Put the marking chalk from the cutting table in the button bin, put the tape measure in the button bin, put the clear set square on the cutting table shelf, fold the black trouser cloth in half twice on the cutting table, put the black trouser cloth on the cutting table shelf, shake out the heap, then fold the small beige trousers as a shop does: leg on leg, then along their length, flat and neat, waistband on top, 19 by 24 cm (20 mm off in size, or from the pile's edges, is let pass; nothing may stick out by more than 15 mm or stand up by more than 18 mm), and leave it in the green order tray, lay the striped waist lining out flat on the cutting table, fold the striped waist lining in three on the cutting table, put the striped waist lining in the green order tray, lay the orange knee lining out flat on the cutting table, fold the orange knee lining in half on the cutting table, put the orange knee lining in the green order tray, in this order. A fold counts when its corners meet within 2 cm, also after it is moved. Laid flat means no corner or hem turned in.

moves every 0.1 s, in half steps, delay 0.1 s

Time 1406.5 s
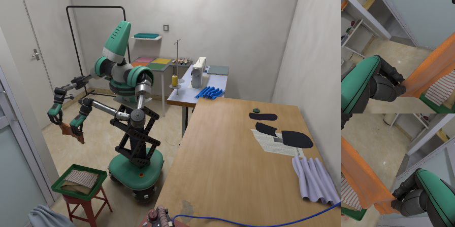C530 R301698561500600500472500404000t514535625i521549625m504550626r487548622l472549610e302667668 L347697529500600499573500569000t516464625i523449626m504449627r488453622l472451610e446669526

hold
hold
R502508496500498500500 L504510500500498500500
R501520492500496500500 L506520499500496500500
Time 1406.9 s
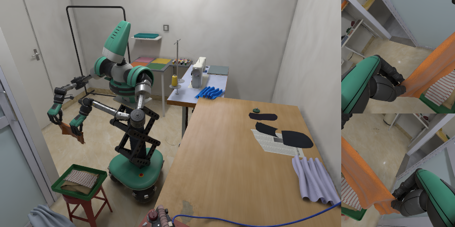C530 R301699561500600499472499404000t514535625i521549625m504550626r487548622l472549610e302667668 L347697529500600499573500569000t516464625i523449626m504449627r488453622l472451610e446669526

R499534486500492500500 L506532497500494500500
R498542482500490500500 L508540497500490500500
R500546480500490500500 L510546497500490500500
R500546480500490500500 L510546497500490500500
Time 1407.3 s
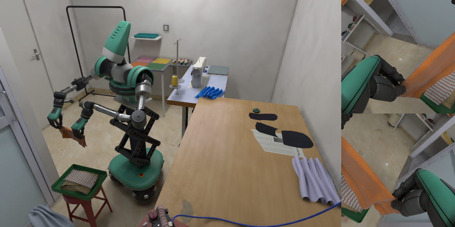C530 R301706557500600500478500403000t514535625i521549625m504550626r487548622l472549610e303669666 L349705528500600499568500573000t516464625i523449626m504449627r488453622l472451610e448672528

R500546482500490500500 L510548499500490500500
R500546482498490500500 L510546499500490500500
R500546482498492500500 L510546499500490500500
R500546480500492500500 L508546499500490500500
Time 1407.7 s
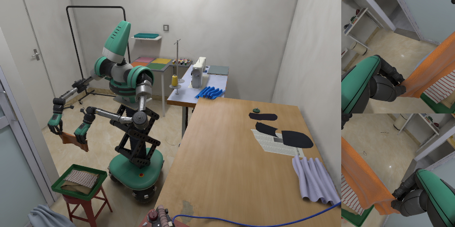C530 R300716553501600499485500401000t514535625i521549625m504550626r487548622l472549610e305672662 L351715528500600500563500578000t516464625i523449626m504449627r488453622l472451610e450675530

R498546480500490502500 L508548499500490500500e505510508
R500546480498490502500 L508546499500490500500
R500546482498490500500 L508546499498490500500
R500546482500490500500 L508544499498490500500
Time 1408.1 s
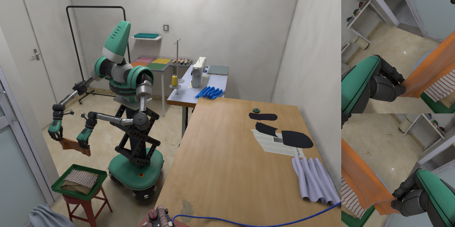C530 R300725549500600499491499400000t514535625i521549625m504550626r487548622l472549610e307675658 L352724527500600500558500582000t516464625i523449626m504449627r488453622l472451610e451678532

R498536484500492500500 L506536501500492500500
R499524490500494500500 L504526500500494500500
R500512496 L502514500
hold
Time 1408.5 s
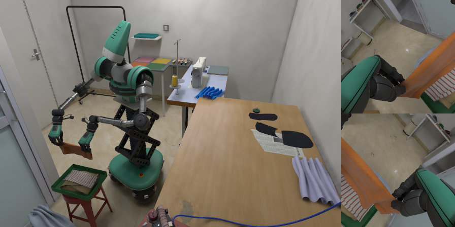C530 R300734546501600500497500400000t514535625i521549625m504550626r487548622l472549610e309678654 L353732527500600499552500585000t516464625i523449626m504449627r488453622l472451610e451681535

hold
hold
R500500500
R500502500 L502500500
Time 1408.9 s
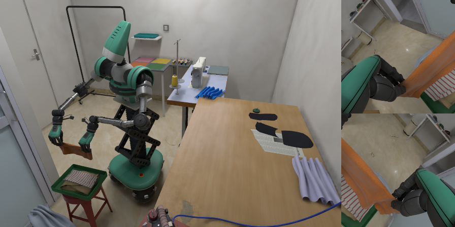C530 R300734546501600500497500400000t514535625i521549625m504550626r487548622l472549610e309678654 L353732527500600499552501585000t516464625i523449626m504449627r488453622l472451610e451681535

R500510500e500510500 L500508500e503518508
R500522502e502528502 L500522502e504544518
R500536502e502548502 L502536502502500500500e504566522
R500546500e502558500 L500546500e502574522
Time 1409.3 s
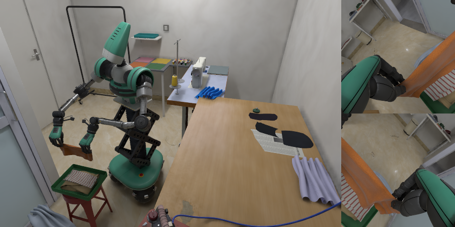C530 R300736546501600500497500400000t514535625i521549625m504550626r487548622l472549610e309680654 L353735527500600499552500585000t516464625i523449626m504449627r488453622l472451610e451685537

R500556500e502562500 L500556498e502576522
R498552500e500558500 L500552500500500500500e500572520
R498544500502500500500e498554498 L502544502e499566514
R498540500e496552500 L502540500e499562510
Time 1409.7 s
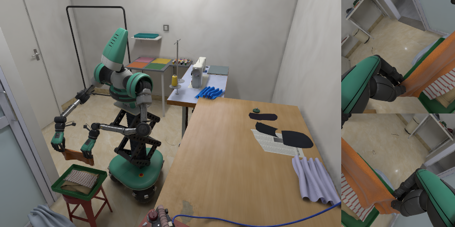C530 R300749546501600500498500400000t514535625i521549625m504550626r487548622l472549610e310693654 L353747528501600501552499585000t516464625i523449626m504449627r488453622l472451610e452701541

R500540500e496554500 L500540500e499562508
R500542502e494554503 L500542500e497562510
R500542502e494552503 L500540498e497562510
R500540500e494552503 L502540500e497560510
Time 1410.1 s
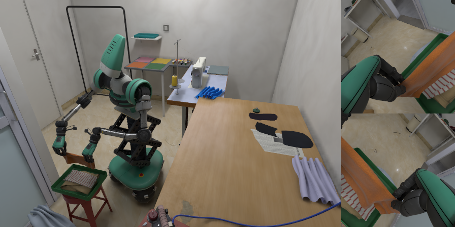C530 R301757546501600501497501400000t514535625i521549625m504550626r487548622l472549610e309704654 L353755528501600500552499585000t516464625i523449626m504449627r488453622l472451610e452714543

R500540500e494554501 L502540502e497562510
R498540500e494556501 L500542500e497564512
R498542500e494556503 L500542500e496566515
R498538500e492554503 L500538498e496566517
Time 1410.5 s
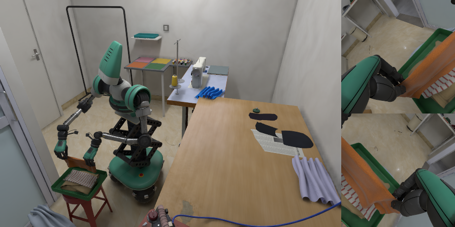C530 R301766546501600501498501400000t514535625i521549625m504550626r487548622l472549610e308716654 L353764528501600500553499585000t516464625i523449626m504449627r488453622l472451610e451728546

R498532500498500500500e492554503 L500532498e494566519
R498520498e490552501 L502522500498500500500e492566519
Re494536499 L500510500e490550521
R498498500500500502500 L500500498e494524519
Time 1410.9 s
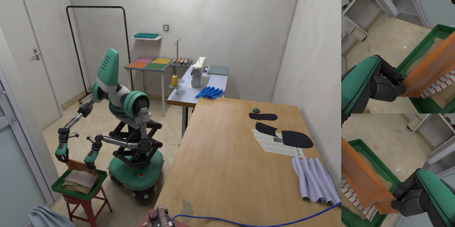C530 R300774546501600500497500400000t514535625i521549625m504550626r487548622l472549610e306728654 L353772528500600500553500585000t516464625i523449626m504449627r488453622l472451610e450742550

hold
hold
hold
hold
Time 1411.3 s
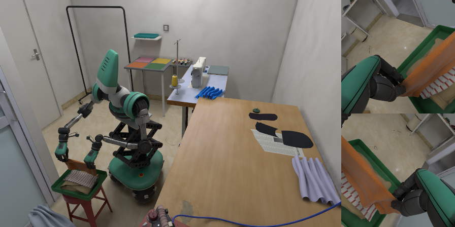C530 R300772546500600499497499400000t514535625i521549625m504550626r487548622l472549610e305729654 L353771527500600499553500585000t516463625i523449626m504449627r488453622l472451610e449745552

R500504500
hold
hold
hold
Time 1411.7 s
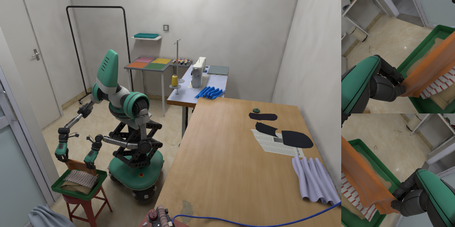C530 R300773546500600500497500400000t514535625i521549625m504550626r487548622l472549610e305729654 L353771527500600499553500585000t516463625i523449626m504449627r488453622l472451610e449745552

hold
hold
hold
hold
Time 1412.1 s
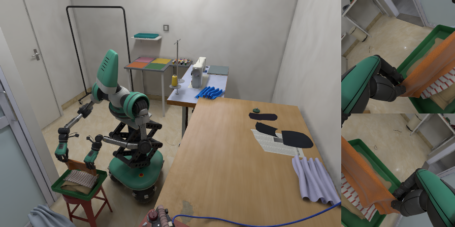C530 R300773546500600500497500400000t514535625i521549625m504550626r487548622l472549610e305729654 L353771527500600500553500585000t516463625i523449626m504449627r488453622l472451610e449745552

R502506504500502500500 L502506504500498500500
R503510506500504500500 L505510508
R503516510500506500500 L505514510
R501518514500506500500 L505516512500498500500
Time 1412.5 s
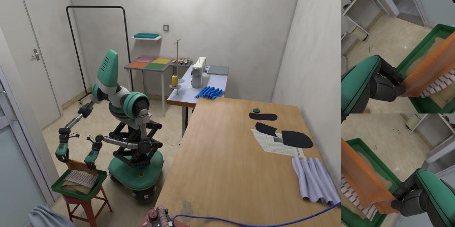C530 R301774547500600500495500400000t514535625i521549625m504550626r487548622l472549610e306730655 L354772528500600499552500586000t516463625i523449626m504449627r488453622l472451610e450745553

R502518516500506500500 L505520514
R503518514500508500500 L506520515500498500500
R503518514500508500500 L505520514500498500500
R503520514500508500500 L505520514500496500500
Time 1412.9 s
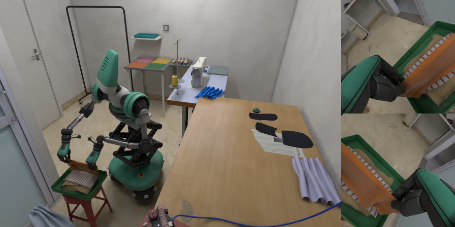C530 R301778550500600499490499401000t514535625i521549625m504550626r487548622l472549610e307731658 L354776531500600499551501586000t516463625i523449626m504449627r488453622l472451610e451746555

R501520512500508500500 L505520510
R501522508500506500500 L505522508
R501522506500506500500 L505522506500498500500
R501522506500506500500 L503522506
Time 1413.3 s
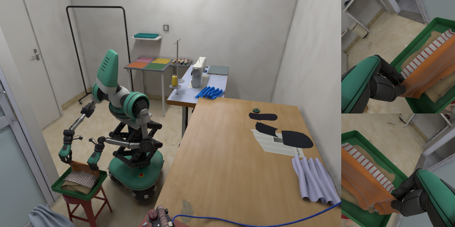C530 R302782552500600499485499401000t514535625i521549625m504550626r487548622l472549610e309732660 L355780533500600499549501587000t516463625i523449626m504449627r488453622l472451610e452746557

R500518504 L503518506
R500512504500502502500 L502514504
R500506502 L502508502
R498502500500502500500 L502504500500498500500
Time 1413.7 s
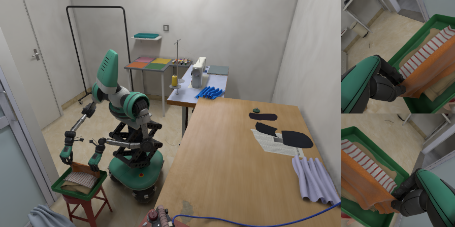C530 R302785553500600499482499402000t514535625i521549625m504550626r487548622l472549610e311733661 L355784534500600499548501588000t516463625i523449626m504449627r488453622l472451610e453746558

R498500500
L500500500
hold
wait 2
R498500496 L500500496
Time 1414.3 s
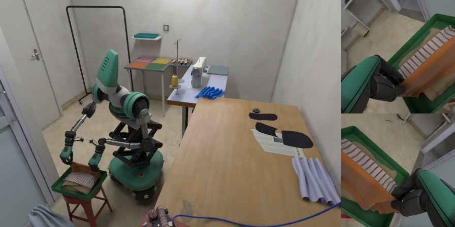C530 R302786553500600499481499402000t514535625i521549625m504550626r487548622l472549610e311733661 L355784534500600499548501588000t516463625i523449626m504449627r488453622l472451610e453746558

R497500492 L499502492
R497502486 L497502486
R494504485 L496504482
R494504483 L496506484
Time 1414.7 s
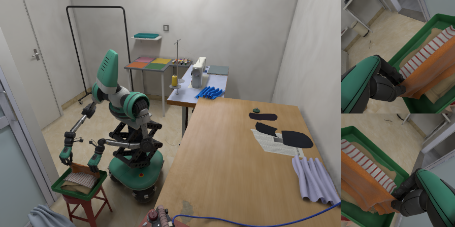C530 R302786551500600499481499402000t514535625i521549625m504550626r487548622l472549610e311734660 L355784532500600499548501588000t516463625i523449626m504449627r488453622l472451610e452746558

R494508485 L497508486
R497512488 L499512488
R497514490 L499516488
R495516490 L499516490
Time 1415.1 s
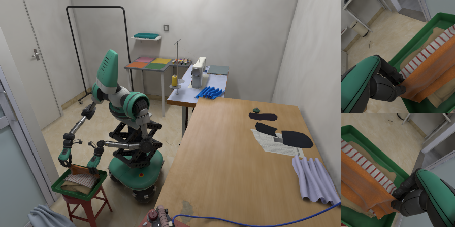C530 R301788548500600499482499402000t514535625i521549625m504550626r487548622l472549610e312735656 L354787529500600499548501588000t516463625i523449626m504449627r488453622l472451610e452746557

R495516488 L497516490
R497514488 L497514488
R495512486 L496514484
R495512486 L496514484
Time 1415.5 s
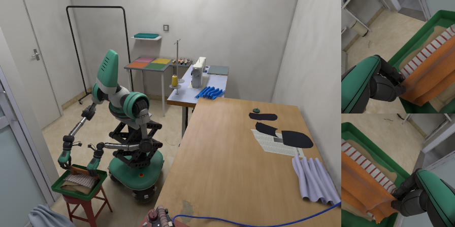C530 R300791546500600499481499402000t514535625i521549625m504550626r487548622l472549610e313735654 L353789527500600499548501588000t516463625i523449626m504449627r488453622l472451610e451746557

R497512486 L497512486
R497512486 L499512486
R495512486 L499512486
R495512486 L497514486
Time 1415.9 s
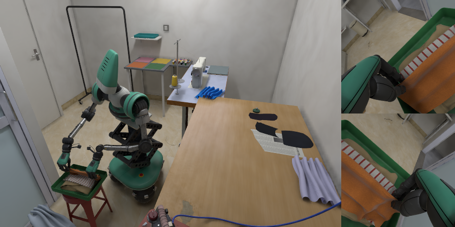C530 R299794543500600499482499402000t514535625i521549625m504550626r487548622l472549610e313736651 L352792524500600499548501588000t516463625i523449626m504449627r488453622l472451610e450746556

R495512486 L497514486
R495512486 L496514484
R497512486 L497512486
R497508490 L499510488
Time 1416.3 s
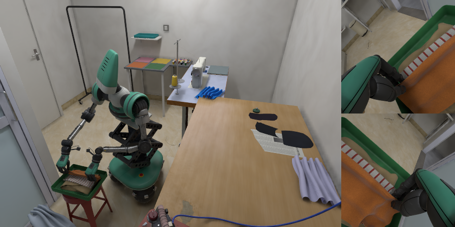C530 R298797540500600499482499402000t514535625i521549625m504550626r487548622l472549610e314736647 L351795521500600499548501588000t516463625i523449626m504449627r488453622l472451610e449746555

R497506494 L499508492
R498504496
hold
L502500498
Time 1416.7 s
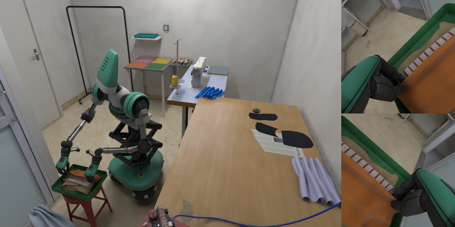C530 R298799538500600499482499402000t514535625i521549625m504550626r487548622l472549610e314737645 L351797520500600499548501588000t516463625i523449626m504449627r488453622l472451610e448746555

hold
hold
R500498500
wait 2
R500500498 L500500496e499496490
R497502494 L499502494
R497502490 L499504490
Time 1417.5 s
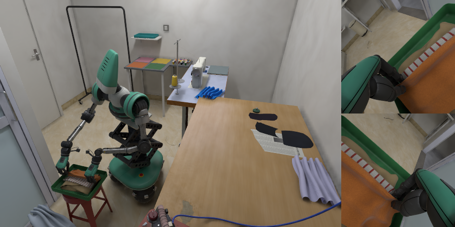C530 R298799538500600499482499402000t514535625i521549625m504550626r487548622l472549610e314737645 L351797519500600499547501588000t516463625i523449626m504449627r488453622l472451610e448746554

R497504488 L499506488
R495504488 L499506488
R495506488 L497506488
R497506488 L497506488
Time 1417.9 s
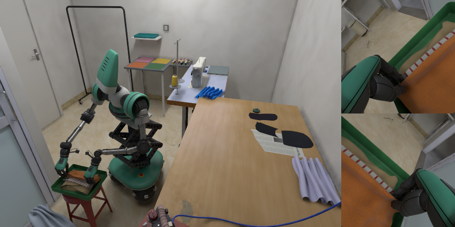C530 R297800536500600499482499402000t514535625i521549625m504550626r487548622l472549610e315736642 L350798517500600499547501588000t516463625i523449626m504449627r488453622l472451610e447745553

R497506488 L499506488
R497506490 L499508488
R497506490 L497506488
R497504492 L497504490
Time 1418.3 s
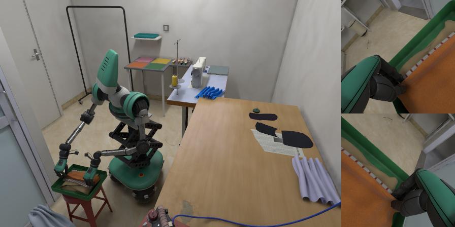C530 R296801533500600499482499402000t514535625i521549625m504550626r487548622l472549610e315736639 L349800514500600499547501588000t516463625i523449626m504449627r488453622l472451610e446745552

R497502494 L499502492
hold
R498500500
hold
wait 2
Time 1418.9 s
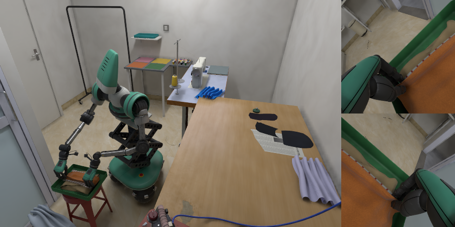C530 R296802532500600499482499402000t514535625i521549625m504550626r487548622l472549610e315736637 L349800513500600499547501588000t516463625i523449626m504449627r488453622l472451610e445745552

R500498498t503520493i499490496m501496497r501500500l500501500 L500500498t500481493i497510496m500508496r500499500l500499500
R500498496t502509497i500504501m500505499r500508501l499507501 Lt500492496i498500499m499498498r499492501l499493501
R498498496t501494499i500517501m500518501r500515500l498520501 L500498496t499508499i499485501m499485500r499483501l498481501
R498500496t501486499i500522501m500521500r499525501l500526500 L498498496t499516499i499482500m500482499r500473501l500474500
R500498496t500482501i499520500m500517500r500518500l501519499 L498498496t499519501i499483500m501480500r500480500l501481499
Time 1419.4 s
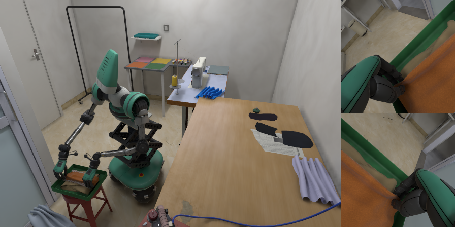C530 R295802531500600499482499402009t515535624i521557627m504561626r487559623l470561611e315736637 L349800512500600499547501588008t516464624i521442626m503441626r487442623l470440611e445745552

R502498496t500489500i500512498r501510499l502509499 L498498496t499512501i500489499m501489499r501490499
R502498496t500496500i500505499r501503498l501503499 L498498496t500504500i500495499r501498499l501497499
R501498494 L498500496
R499498494 L498500496
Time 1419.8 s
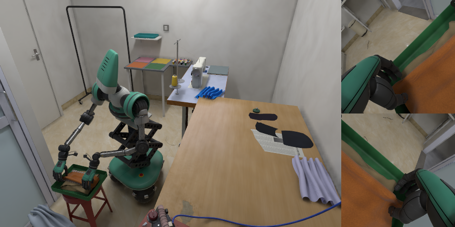C530 R295802530500600499482499402037t515521624i521573625m504573625r488573622l472575609e315736636 L348800512500600499547501588037t515480624i521427625m504427625r488427622l472425609e444745551

L498498496
R500500496 L498496496
R500498496 L498498496
R500498496 L498498496
